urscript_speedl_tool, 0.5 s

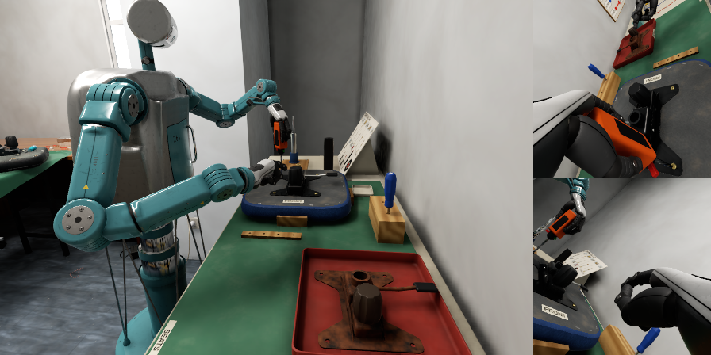R 16 305 820, 47 74 47, 53 -67 53, 0, tips 33 78 94, 29 110 121, 5 40 64. L 42 251 1248, 3 100 2, -51 0 86, 36, tips 15 -22 124, 21 -73 126, 4 -73 125. Base. Camera 492, -2 32 95, 100 5 0

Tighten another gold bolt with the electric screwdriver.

speedl(in_tool([0.000, 0.000, 0.000, 0.00, 0.00, 0.00]), a=5) # right
rq_move(255) # right
set_thumb([0.000, 0.000, 0.000]) # right
set_index([0.000, 0.000, 0.000]) # right
set_middle([0.000, 0.000, 0.000]) # right
speedl(in_tool([-0.002, 0.000, -0.038, 0.00, 0.00, 0.00]), a=5) # left
rq_move(200) # left
set_thumb([0.000, 0.000, 0.000]) # left
set_index([0.000, 0.000, 0.000]) # left
set_middle([0.000, 0.000, 0.000]) # left
set_base([0.000, 0.000, 0.000])
